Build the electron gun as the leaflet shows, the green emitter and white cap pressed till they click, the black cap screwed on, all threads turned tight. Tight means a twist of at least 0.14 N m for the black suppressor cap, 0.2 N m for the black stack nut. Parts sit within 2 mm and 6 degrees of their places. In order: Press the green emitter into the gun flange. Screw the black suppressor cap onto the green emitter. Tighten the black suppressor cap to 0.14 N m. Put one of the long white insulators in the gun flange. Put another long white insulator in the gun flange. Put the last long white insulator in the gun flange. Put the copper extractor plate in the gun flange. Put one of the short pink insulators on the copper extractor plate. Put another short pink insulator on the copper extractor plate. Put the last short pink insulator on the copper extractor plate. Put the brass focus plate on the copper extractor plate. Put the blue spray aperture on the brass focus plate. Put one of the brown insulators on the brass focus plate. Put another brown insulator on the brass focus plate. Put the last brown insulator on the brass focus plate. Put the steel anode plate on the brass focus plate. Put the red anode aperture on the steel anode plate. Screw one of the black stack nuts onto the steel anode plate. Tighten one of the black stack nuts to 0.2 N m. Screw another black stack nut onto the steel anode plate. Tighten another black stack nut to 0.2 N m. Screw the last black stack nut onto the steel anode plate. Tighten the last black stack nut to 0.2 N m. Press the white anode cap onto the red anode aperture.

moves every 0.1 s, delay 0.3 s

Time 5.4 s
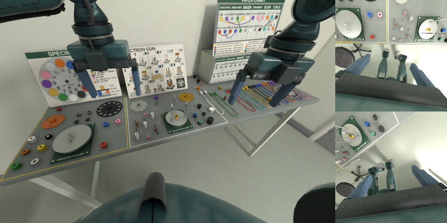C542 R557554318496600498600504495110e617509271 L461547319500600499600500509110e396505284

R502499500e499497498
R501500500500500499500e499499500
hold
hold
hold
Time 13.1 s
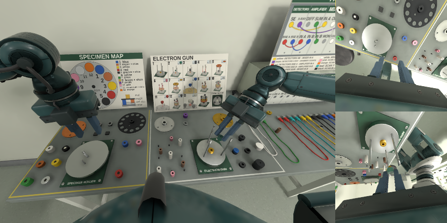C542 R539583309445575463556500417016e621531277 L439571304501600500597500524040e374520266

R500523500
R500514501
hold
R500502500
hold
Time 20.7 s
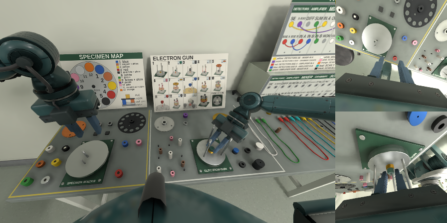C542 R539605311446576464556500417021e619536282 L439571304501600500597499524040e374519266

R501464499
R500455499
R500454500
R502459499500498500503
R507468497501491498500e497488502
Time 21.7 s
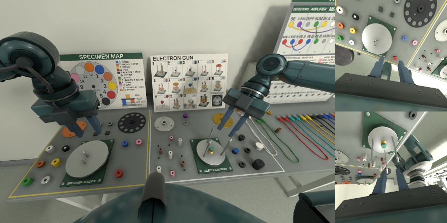C542 R544577309456580458570501429027e620529278 L439571304501600500597499524040e374520266

R543517489515455496500
R541520491516455499503
R538523492516455501500
R533525493515455503503
R528529494514456506500
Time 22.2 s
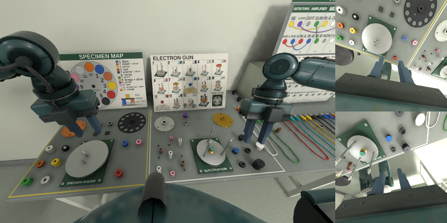C542 R566582302499593464600501499037e622528274 L439570304501600500597499524040e374519266

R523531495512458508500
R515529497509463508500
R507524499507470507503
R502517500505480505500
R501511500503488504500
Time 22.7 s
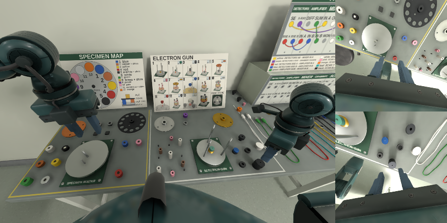C542 R581597299506600493571501570040e630540252 L439570304501600500597499524040e374519266

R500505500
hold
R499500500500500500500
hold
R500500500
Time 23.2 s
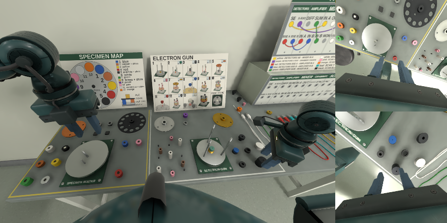C542 R583603299499600500550500587043e631543241 L439570304501600500597499524040e374519266

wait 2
R501496501
R504493502
R514495508
R523500513e499505496
R525506514
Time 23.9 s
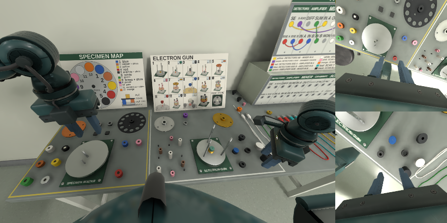C542 R583602299499600500550500587043e631543242 L439570304501600500597499524040e374519266

R521511512500500499500
R513512507
R506510504
R502508501
R501508500
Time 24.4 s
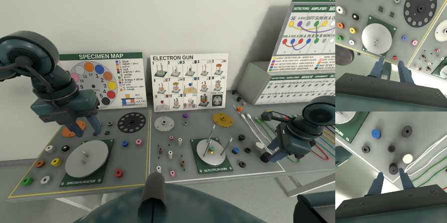C542 R593605305500600500550500587043e631544240 L439570304501600500597499524040e374519266

R500507500
R500506500
hold
hold
hold
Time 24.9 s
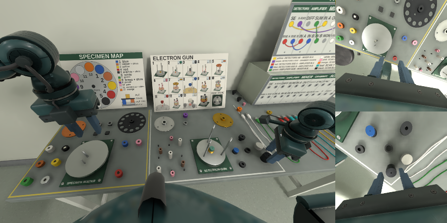C542 R594609305500600500550500587043e631544241 L439570304501600500597499524040e374519266

R499500500500500500460
R500501500500500500460
R500501500500500500461
hold
hold
hold
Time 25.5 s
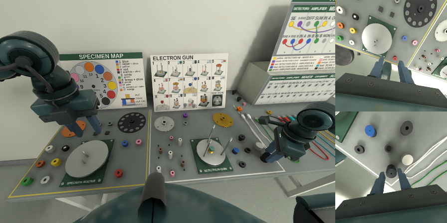C542 R594609305500600500550500587030e631544241 L439570304501600500597499524040e374519266

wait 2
R499495504500493500500
R496489508500485500500
R489483514500471500500
R482481517500459500500
R476482517500453500500
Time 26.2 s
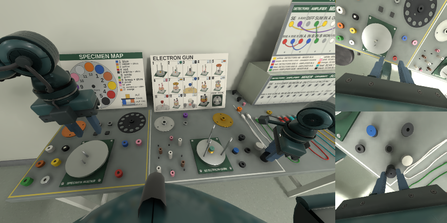C542 R594608306500600500544500590028e631544241 L439570304501600500597499524040e374519266

R471484515500451500500
R467486512500450500500e492486534
R465487510500450500500e490483533
R464489508500451500500
R465490506500451500500
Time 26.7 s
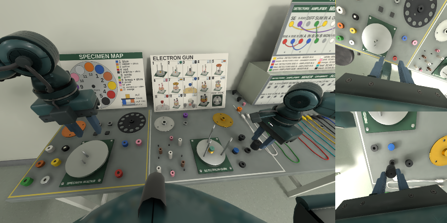C542 R582599315500600500468500595028e629539255 L439570304501600500597500524040e374519266

R465492505500450500500
R464493503500451500500
R463494501500451500500e484487529
R463495499500451500500e481487529 L500500500
R463498496500450500500e480490528
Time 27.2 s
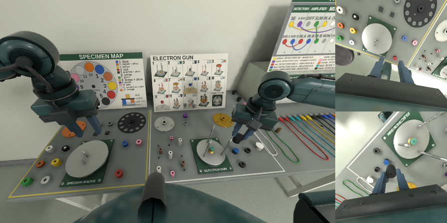C542 R563594318500600500405500532028e624532272 L439571304501600500597500524040e374519266

R464501493500452501500e481494525
R471504489500458501500e485498519
R480506486500466500500e491498512
R490506487500476500500
R497503492500485500500
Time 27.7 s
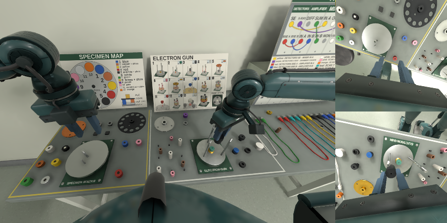C542 R544593316499600500415500447028e613526287 L439571304501600500597500524040e374520266

R499501497
R500500499500498500500
R500500500
hold
hold
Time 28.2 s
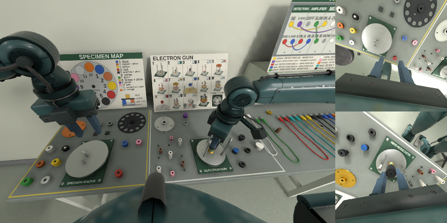C542 R540595312499600500436500423028e611526291 L439571304501600500597499524040e374519267

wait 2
R500501500
R501503499
R501508499
R500511500
R500510500
R500507500
R500504500
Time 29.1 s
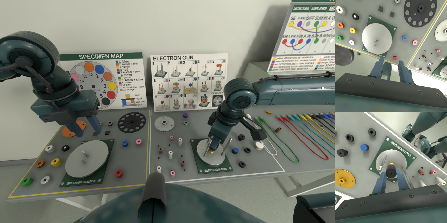C542 R540597312499600500436500423028e611527291 L439571304501600500597499524040e374519266

R500503500
R500504500
R500504500
hold
R499504500
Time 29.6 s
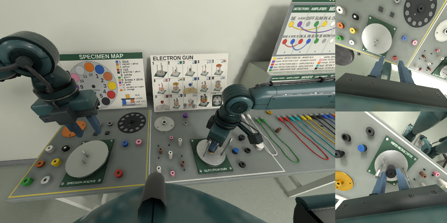C542 R540600312500600500436500423028e610529291 L439571304501600500597499524040e374519266

hold
hold
hold
hold
R500501500
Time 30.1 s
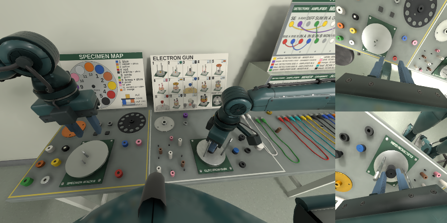C542 R540602312500600500436500423027e610529292 L439571304501600500597499524040e374519267

R500503500500504500500
R500503500500522501500
R500501500499542501500e499499500
R500501500499553501500
R500501500499555500500
R500501500500555500500
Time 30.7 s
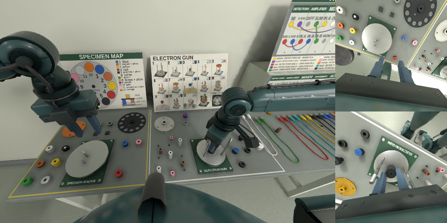C542 R540602312499600501422500438027e610530292 L439571304501600500597499524040e374519267

R500501499500554501500e500499499
R500501499500555501500
R499501499500555500500
R499501500500555500500
R499501500500554501500e500500500
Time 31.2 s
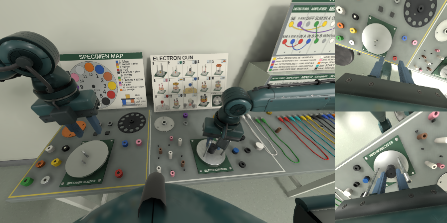C542 R540602312499600500405499532027e610529292 L439571304501600500597499524040e374519267

R499501500499554501500
R499501500500555501500
R499501500500555501500
R499500500500555501500e499498500
R499500500500555501500
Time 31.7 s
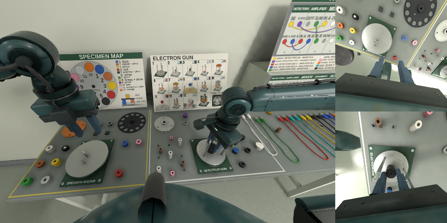C542 R540602312500600500475500597027e610530292 L439570304501600500597499524040e374519267

R499500500500554501500
R499500500500554501500
R499500500500555501500e500500500
R499500501500555501500
R499500501500554501500
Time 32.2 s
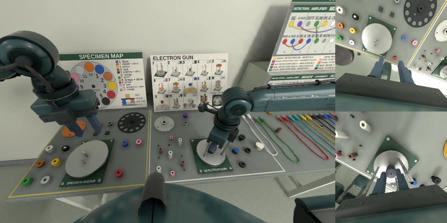C542 R540602312500600500568500573027e610530292 L439570304501600500597499524040e374519267

R499500501500555501500e500501500
R499500501500555501500
R499500501500554501500
R500500501500555501500e500499499
R500500501501555501500
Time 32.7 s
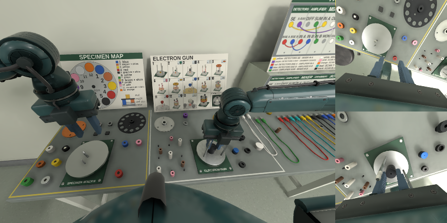C542 R540603312500600500598500483027e610531292 L439571304501600500597499524040e374520267

R500500501501555501500
R500500501501555501500
R500500500500551500500e500499500
R500500500500532500500
R500500500500512500500
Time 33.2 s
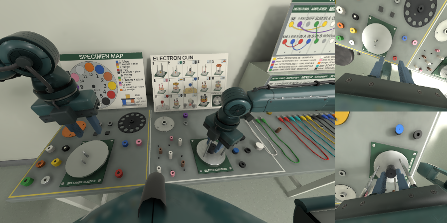C542 R540603312499600500539500408027e611531292 L439571304501600500597499524040e374519267

hold
hold
R500500500500500500510
R500500500500500500506
hold
R500499500
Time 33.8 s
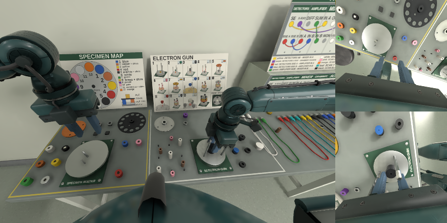C542 R540602312499600500501500400027e611530292 L439570304501600500597499524040e374519266

R500499500500496500500
R500500500500477500500
R500500500500456500500
R500500500500445500500e500498500
R500500500501444500500
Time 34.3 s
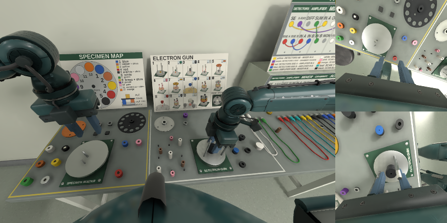C542 R540602312499600500503500400033e611530292 L439570304501600500597499524040e374519266

R500500500501443500500
R500500500500443499500e500499501
R500500500500443499500
R500500500500443500500
R500501500500443500500e499499500
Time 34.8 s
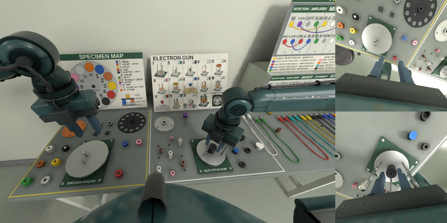C542 R540602312499600500582501442033e611531291 L439571304501600500597499524040e374519267

R500500500500443500500
R500500500500443499500
R500500500500442499500e500499501
R500500500500443500500
R500500500500443500500
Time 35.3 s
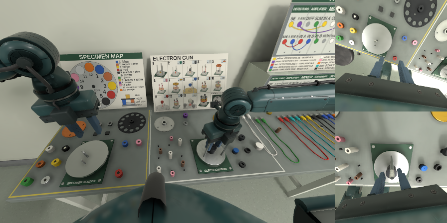C542 R540602312499600500591501541033e611530292 L439571304501600500597499524040e374520266

R500500500501443500500e501498499
R500500500501443500500
R500500500500443499500
R500500500500443499500
R500500500500443500500e499497500
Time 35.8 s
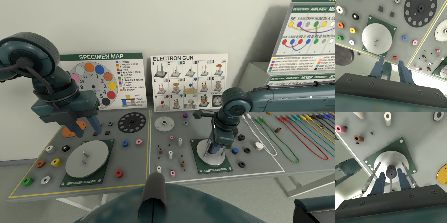C542 R540603312499600500510500599033e611530292 L439571304501600500597499524040e374520266

R500500500500443500500
R500500500501443500500
R500500500500443500500
R501500500500443500500e501498499
R500500500500443500500
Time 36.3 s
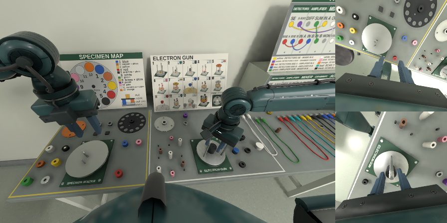C542 R540602312499600500419500559033e610529292 L439571304501600500597499524040e374519267

R500500500501443500500
R500500500501443500500
R500500500500443500500e500499500
R500500500500446499500
R500500500500466500500
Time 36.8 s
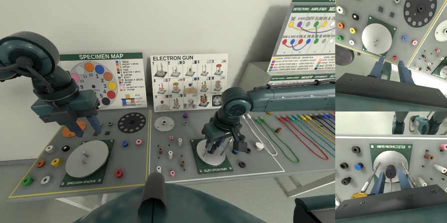C542 R540603312499600500408499460033e611530292 L439571304501600500597499524040e374519267

R500500500500491500466
R500500500500521500500
R500500500500544500500e500499500
R500500500500556500500
R500500500500558500500e500498500
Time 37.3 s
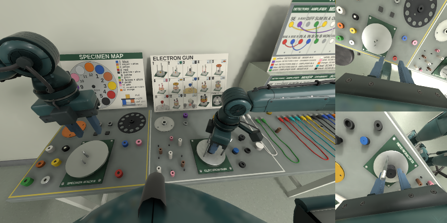C542 R540603312499600500456499410032e611530292 L439571304501600500597499524040e374520267

R500500500500558501500
R500500500500557501500
R500500500500557501500e499499500
R499500500499557501500
R499500500499557501500
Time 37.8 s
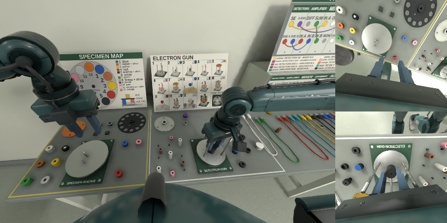C542 R540602312499600500402499482028e610530292 L439570304501600500597499524040e374519266

R499500500500557501500
R499500500500557500500e501498500
R499500500500557500500
R499500500500557501500
R499500500500557501500
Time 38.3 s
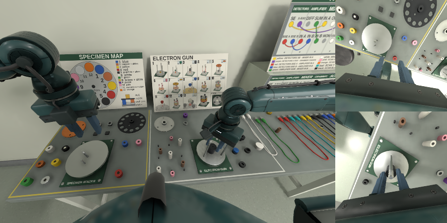C542 R540602312499600500435500576028e610530292 L439571304501600500597499524040e374519266

R499500500500557501500e499498500
R499500500500557501500
R499500500500557501500
R499500500500558501500
R499500500500557501500e500499500
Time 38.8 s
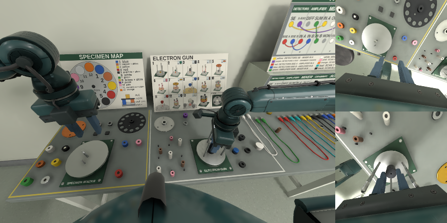C542 R540602312499600500532500595028e610530292 L439571304501600500597499524040e374519267

R499500500499557501500
R499500500499557501500
R499500500500557501500
R499500500500557501500e501499499
R500500501500558501500
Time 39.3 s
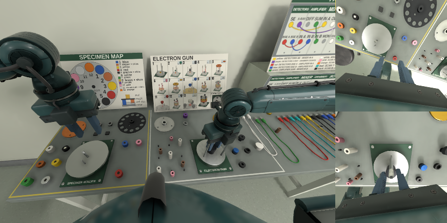C542 R540603312500600500598500520028e610531292 L439571304501600500597499524040e374520267

R500500501500557501500
R500500500500557501500e500500499
R500500500500557501500
R500500500500553500500
R500500500500534500500
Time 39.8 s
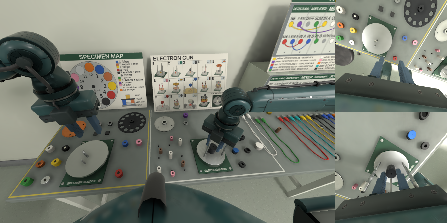C542 R540603312500600500566500425028e611531292 L439571304501600500597499524040e374520267

R500500500500513500500
hold
hold
R500500500500500500510
R500500500500500500505
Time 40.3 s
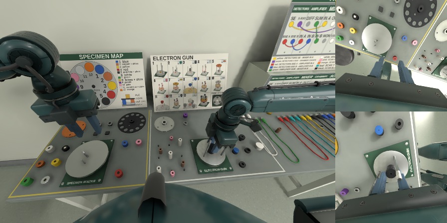C542 R540603312499600500501500400028e611531292 L439571304501600500597499524040e374519266

R500500500500496500500
R500499500500477500500
R500499500501456500500e499497500
R500500500501445500500
R500500500500443499500
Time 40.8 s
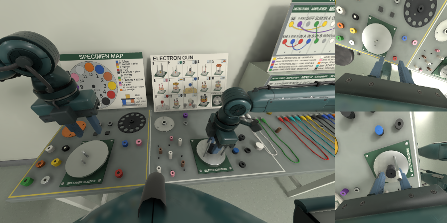C542 R540603312499600500502500400033e611531292 L439571304501600500597499524040e374519266

R500501500500443499500e499499501
R500500500500443500500
R500500500500443500500
R500500500500443500500e500499500
R500500500500443500500
